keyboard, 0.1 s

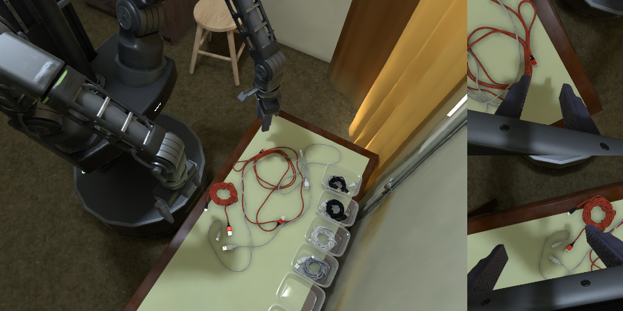R -141 824 319, 0 100 0, 52 0 86, 110. L 93 886 619, 0 100 1, -28 -1 96, 43. Camera 1045, 0 87 48, 100 0 0

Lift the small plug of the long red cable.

L> d1 f9 s3 q4 x10
